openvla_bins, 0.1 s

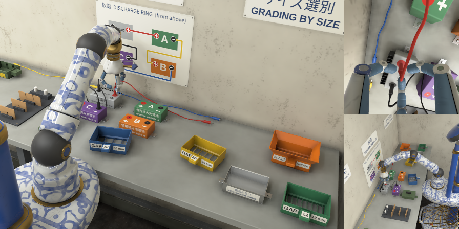R -256 -115 1562, -5 84 55, -55 44 -71, 25, tips 0 -20 133, 18 10 133, -18 10 133. Base. Camera 1690, 6 -84 -54

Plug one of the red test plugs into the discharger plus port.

128 128 128 128 128 128 28 128 128 128 128 128 128 128 128 128 128 128 128
